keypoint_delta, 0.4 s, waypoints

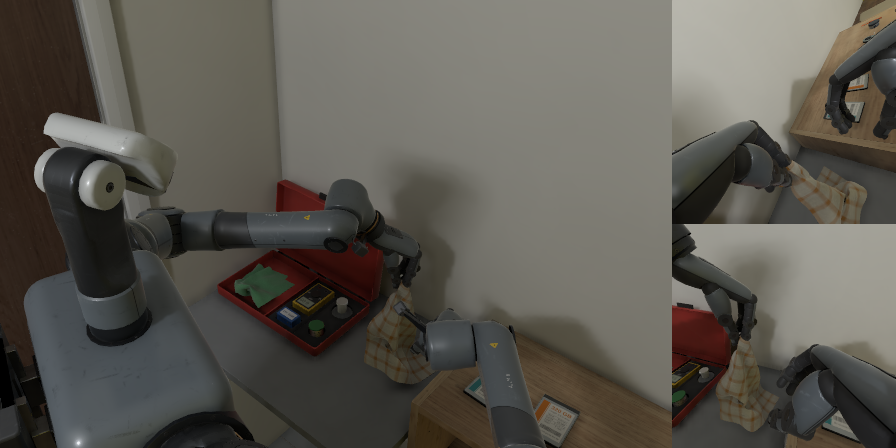R 162 846 841, -35 85 39, 70 -4 71, 30, tips 17 24 124, 26 70 125, 6 70 125, -15 70 121. L 124 811 968, 1 100 0, -98 1 -21, 0, tips 14 -43 124, 24 -55 126, 6 -54 126, -13 -48 121. Base. Camera 1855, 0 57 82, 100 0 0

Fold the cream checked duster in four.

R520506512486481524491483519t500500500i500500500m500500500r500500500 L494466487497499506497499494t506476491i499516494m500509496r500500500 B500500500
